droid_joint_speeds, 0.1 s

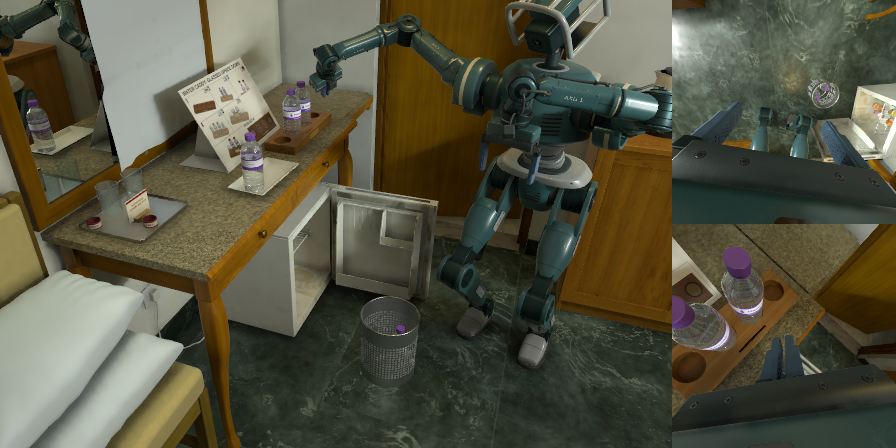R joints 31 119 -50 86 -99 93 -98, 153 -740 937, -46 -42 -79, -88 34 34, 6. L joints 115 23 -95 84 112 -98 62, 474 81 993, 0 0 -100, 0 -100 0, 110. Torso joints 258. Base. Camera 1659 496 1580, -67 -53 -53, -62 79 0

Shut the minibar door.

[-0.27, -0.22, -0.15, 0.49, -0.03, 0.17, 0.44, 1.00, 0.00, -0.01, 0.00, 0.00, 0.00, 0.00, 0.00, 0.00, 0.000, 0.000, 0.000, 0.00]
